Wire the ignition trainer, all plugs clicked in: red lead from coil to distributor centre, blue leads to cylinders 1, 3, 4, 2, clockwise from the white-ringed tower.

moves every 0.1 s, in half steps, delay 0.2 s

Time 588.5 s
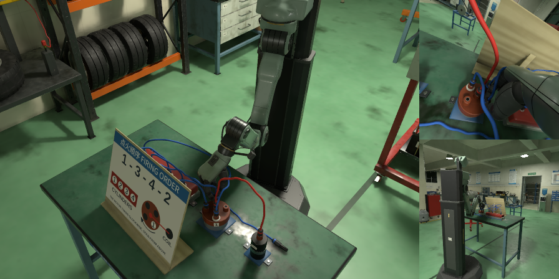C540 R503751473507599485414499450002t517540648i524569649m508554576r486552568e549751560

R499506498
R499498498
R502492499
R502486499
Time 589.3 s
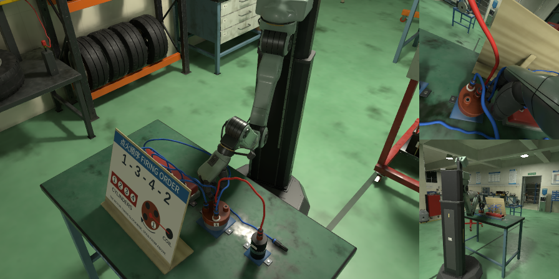C540 R503750472508599488414501450002t516540648i524569650m508554576r486552568e548750558

hold
R501504502
R501516502
R501520502
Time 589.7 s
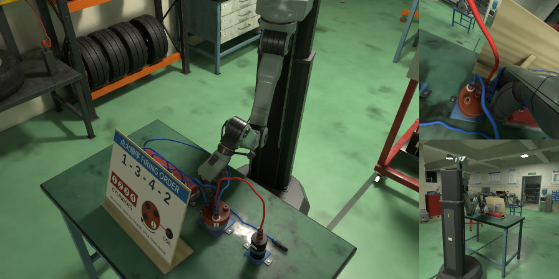C540 R503750472508599487414500450002t515540648i524569650m508554576r486552568e548750559

R500524500t507528490
R500518500t506521494i501479492m500499503r500498502
R500508500t505508498i499493497m500499507r500497508
R499504498t504496501i497506501m500497510r500498507
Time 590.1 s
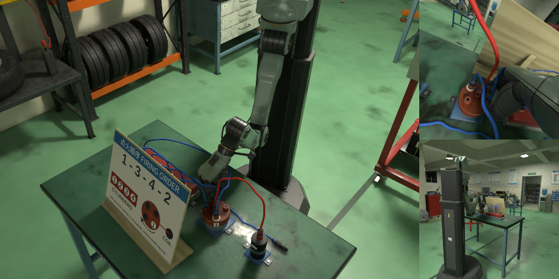C540 R503751472507599486414500450002t515541648i525569649m508554576r486552568e549751559

R500498500t505499501i498504501m500499509r500498508
R501486502t505496501i497508501m500500504r500499506
R499472502t503493500i497510500m500500503
R495458506i497511499m500501502
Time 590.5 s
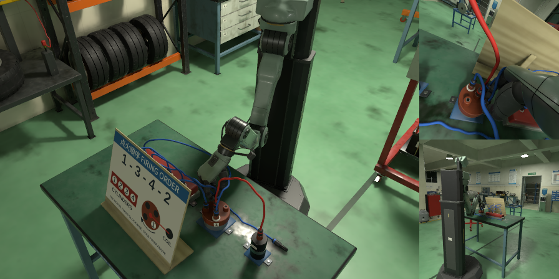C540 R503750472508599487414500450006t519537649i522574650m508551587r487548577e548750558

R495448510t500494499i498508499
R493442512499498502500t500498500
R493448512495498506500
R494466508i499500500
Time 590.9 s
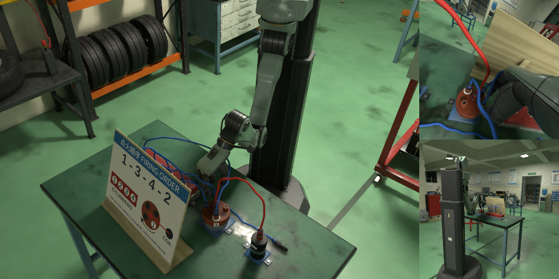C540 R502741474507599487414500449019t520530648i520584650m508552589r487548580e545747554

Rt499500500
Ri499499500
Rt499501500i499499500
Ri499498500
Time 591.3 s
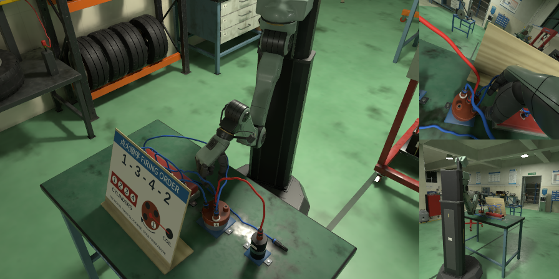C540 R501735475505599485414497449019t520530649i520584650m508552589r487548580e545746553

hold
R500494500499500502500t500501500
R501470502494498506500t500499500i499500500
R504442505486498510500t500499500
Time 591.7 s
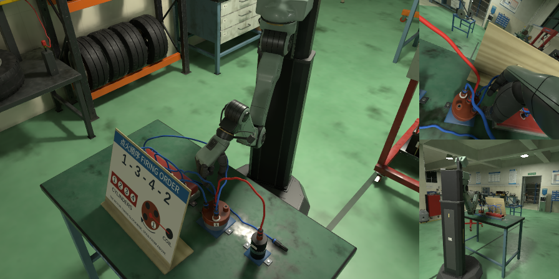C540 R501734475505599485414496449017t519531649i520582650m508552589r487548580e545746553

R511418507481498514500
R522412510480496517500i500500501
R552428511480496517500i500499500
R581456513481498512500i500499500
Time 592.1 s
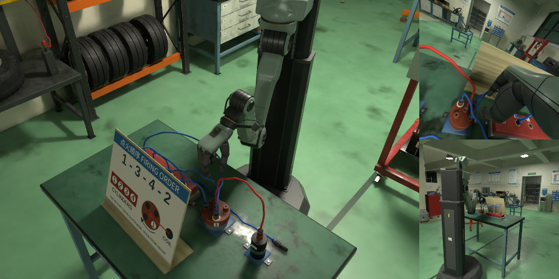C540 R503718476495596472416481449018t519530649i520583650m508552589r487548580e545745550

R597490510484500501500
R600520507485500492500
R593544497484498488500
R585556484483498491500
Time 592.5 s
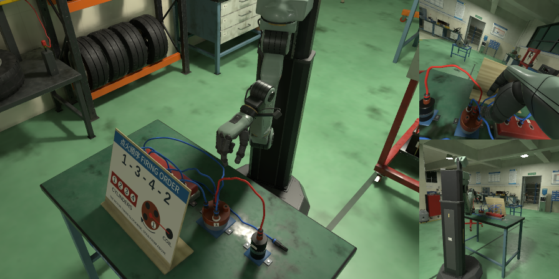C540 R523714478493591459417472452017t519530649i520582650m508552589r487548580e557750555

R577564470487494491500
R566570457495488491500
R553572446507482489500
R541574437519478488500
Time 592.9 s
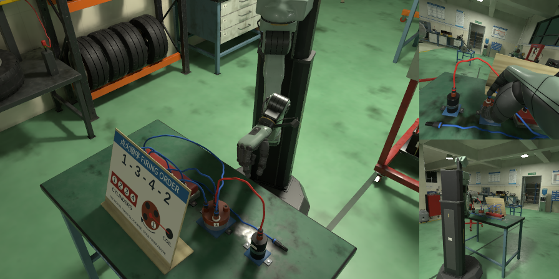C540 R540727472501587451418473450017t519530649i520582650m508552589r487548580e566757568

R534574433525478486500
R530572434524478484500
R525570438521482485500
R518570442515486489500
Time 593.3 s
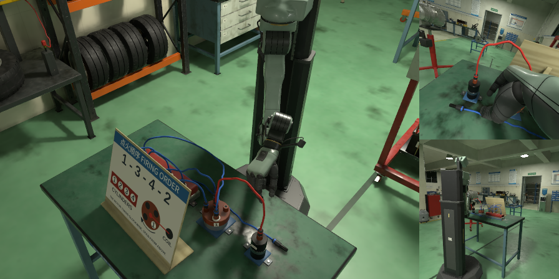C540 R550744458516593468425490434017t519530649i520582650m508552589r487548580e565754562

R512564450508490493500
R507558460
R501548470
R496540480498500499500
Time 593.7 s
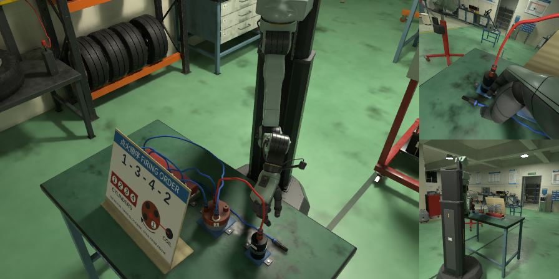C540 R553758448524594477430500429017t519530649i520582650m508552589r487548580e564752558

R495522489
hold
hold
hold
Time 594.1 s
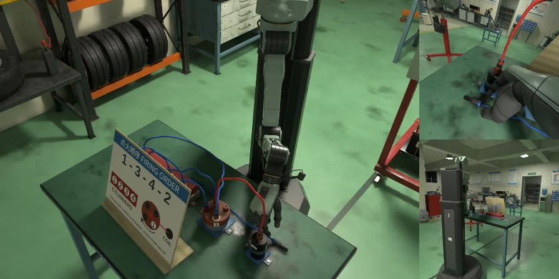C540 R553764445524594476430500429017t519530649i520582650m508552589r487548580e564752558

R506520486t500501500i500499500
R513540473t500502500i500498500
R513540475t500503499i500496499r500500499
R508530485500500500500t500501500i500499500r500500499
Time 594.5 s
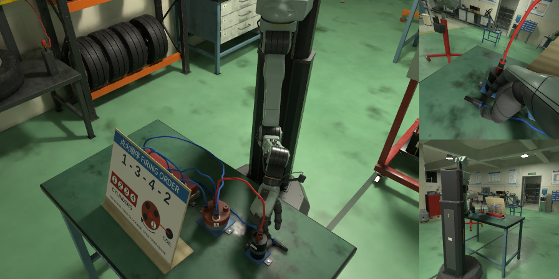C540 R554768442524594476430500429016t519531649i520581650m508552589r487548580e565752558

R504522493r501500500
R501518496r500500501
R501514498
R499512498
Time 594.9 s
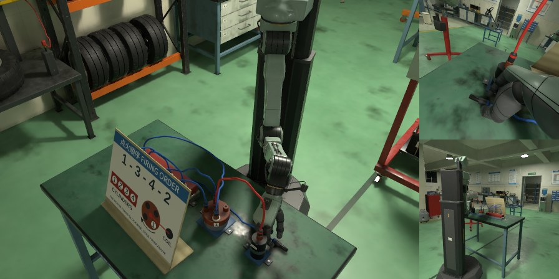C540 R556773439524594476430500428015t519532649i520580650m508552589r487548580e565752558

R500508500
hold
hold
Rt499502500i500497500
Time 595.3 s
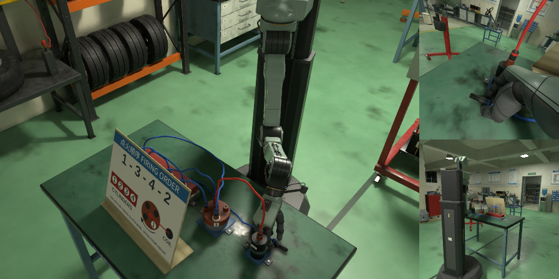C540 R556774439524594476430500429015t520532649i520580650m508552589r487548580e565752558

Rt500505500i501494500
hold
Rt500505500i501494500
Rt499505500i500494500
Rt499505500i500494500
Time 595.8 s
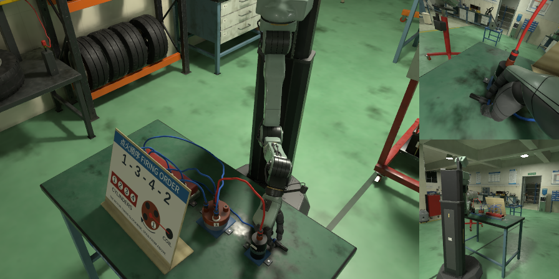C540 R556774439525594476430500429009t520535649i521574650m508552589r487548580e565752558

Rt499506500i500494500
Rt500507498i501494498r500500499
Rt501518494i503484493m500500498r500500497
Rt502528489i505474488m500500496r500500496
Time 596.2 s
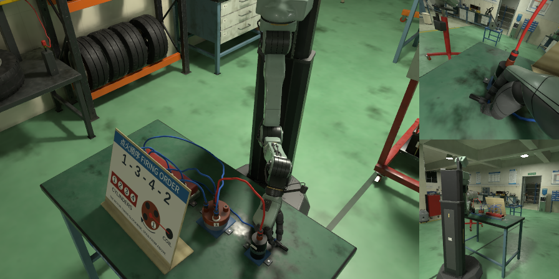C540 R556774439525594476430500429005t520537650i521569651m508552589r487548580e565752558

Rt502532488i505471487r500500496
Rm500500496r500500496
Ri505471487m500500496r500500497
Rm500500496r500500497
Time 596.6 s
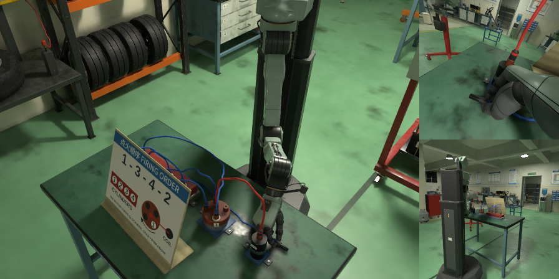C540 R556774439525594476430500429002t520539649i523568650m508552585r487548575e565752558

Rt503530488m500500496r500501497
hold
Rm500500496r500501497
hold
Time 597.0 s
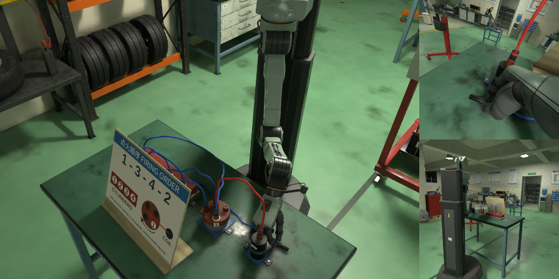C540 R556774439525594476430500429002t520539648i522568650m508553580r487549571e565752558

Rm500501497r500501497
R500502500
R507478504503500503500
R519448509502498506500r500501499
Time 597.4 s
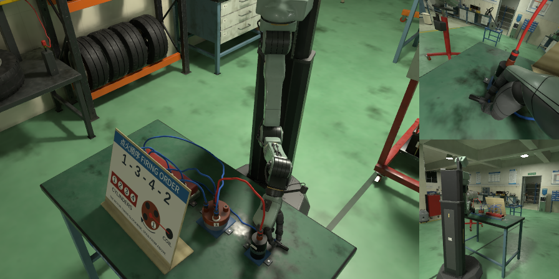C540 R556774439524594476430500429002t520539648i522568650m508554576r487550568e565752558

R532422509500498506500t504526490i505473488
R538410507502498508500t504529489i505471486
R543404504502498514500
R546402501502498520500
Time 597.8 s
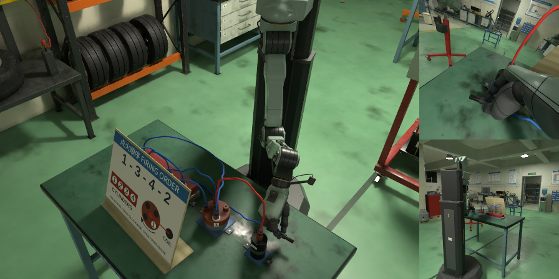C540 R562759441520595477431497428003t520539648i522568650m508554576r486551567e568750554

R550402499502498527500t505529489
R550400499501496531500
R550404499500496535500
R548410500501496537500
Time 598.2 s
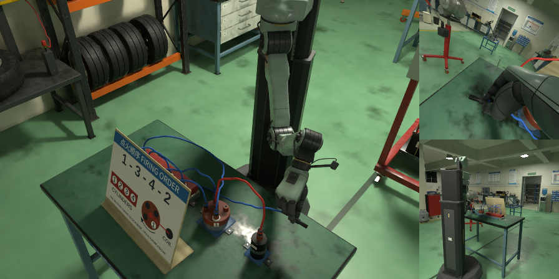C540 R571738441502597477434484427003t520539648i523568650m508554576r486551567e577743545

R546416501501496537500
R546418499501494537500
R546418499500494535500t504527490i504474488
R544416501500494535500t504524492i503477490
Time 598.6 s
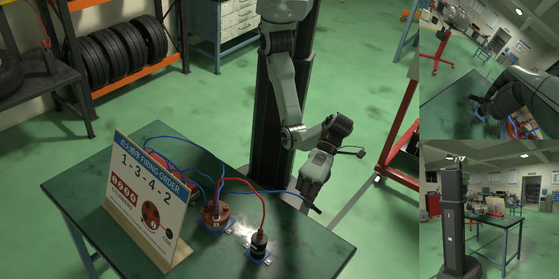C540 R580719441475594477444466425003t520539648i523568650m508554576r486551567e590736538

R544412501500492535500t504521493i503480492m500501499r500501500
R545410503500492535500t504522492i504478491
R542406506501492531500t503521493i504480492
R539406511502492527500t502517495i503484494
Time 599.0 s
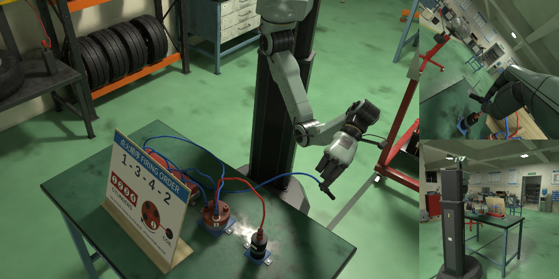C540 R589699442452584475459453422003t522539649i522568650m508555575r486552567e601727535

R534404517501492518500t501514496i502487495
R528402523503492511500t501515495i502485494
R521400529504492505500t500514496i501486495
R517400535502488501500i502486495
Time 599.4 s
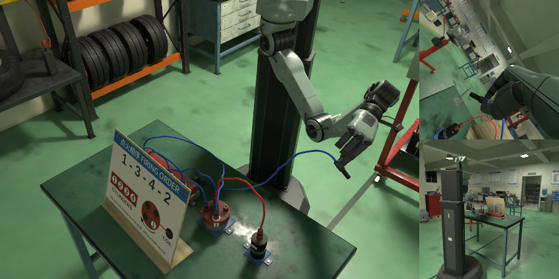C540 R596677445442577473471449419004t522538649i522569650m508555575r486552567e611717531

R510402541502484499500
R506404546502480499500
R499406552500478500500
R494410556496476501500t500517495i503483494m500499501
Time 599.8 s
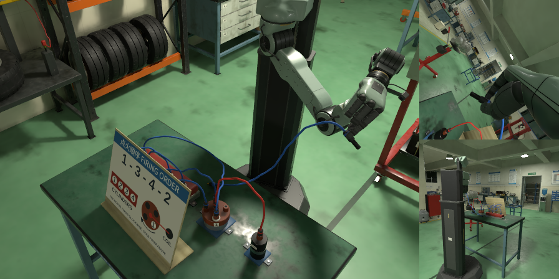C540 R599655454445577467481450415004t522538649i522569650m508555575r486552567e617705527

R490414562493476504500t501520494i504480493
R484416565491478505500t501523492i504478491
R474422566487482506500t501526491i504475489
R464430567486486508500t502528490i504472487
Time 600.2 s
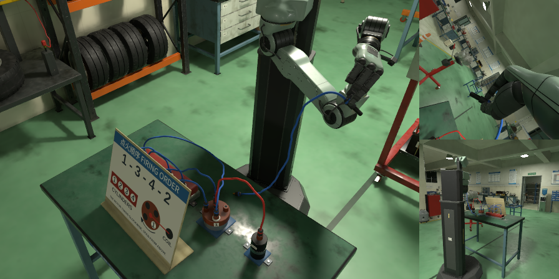C540 R597636467451573453498446416003t522539649i523569650m508554576r486552567e620694524

R449444566485492513500t502530488i506471486
R431458563484500515500
R418482552486510515500
R408504541490518514500
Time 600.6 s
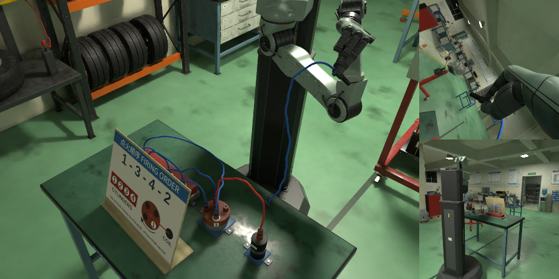C540 R586622481448562441510436424003t522539649i522568650m508554576r486552567e620687521

R404524527497522509500
R405536517501524504500
R405542510506528498500
R406546508509530495500t501526490i505474488
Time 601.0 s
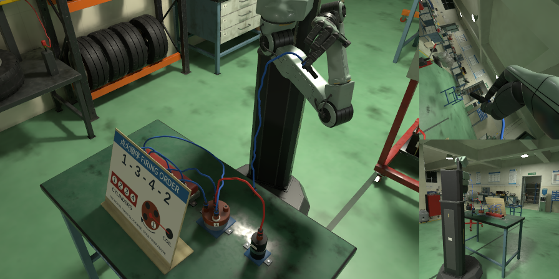C540 R565626488436555447503433426002t522539648i522568650m508554576r486552567e609693517

R407548505510530491500t501528489i505472487
R409548503509532489500t501529489i506471486
R409548503507534489500
R409550505506534492500
